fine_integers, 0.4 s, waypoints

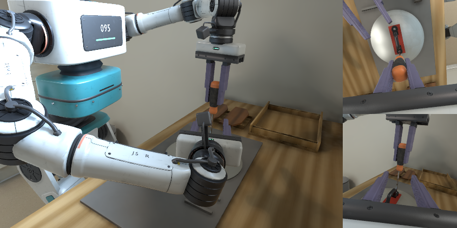R 516 -77 163, -14 99 -4, 99 14 0, 60. L 500 31 194, 0 2 -100, -96 28 0, 29. Base. Camera 600 -634 416, -31 87 -39, 94 35 3
51641,-7736,16277,-11331,-13102,-10884,5982,50003,3085,19380,-18819,25017,197,2898,0,0,0

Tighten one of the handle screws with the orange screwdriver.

51669,-7720,16223,-11332,-13094,-10874,5982,50052,3219,18980,-5418,30784,129,46,-6,2,2
